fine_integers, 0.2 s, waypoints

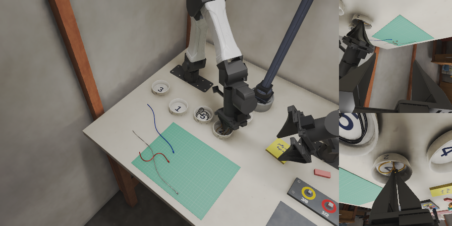R 208 -34 23, 15 27 -95, -91 42 -2, 4. L 258 169 158, 37 -68 -63, 88 48 0, 75. Camera 777 185 831, -47 -40 -78, -65 76 -1
20782,-3356,2347,-15470,23996,2171,355,25785,16942,15785,11887,19909,-5584,7500

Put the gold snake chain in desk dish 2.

20863,-3203,2371,-15452,23953,2201,0,25783,16942,15782,11889,19911,-5586,7500
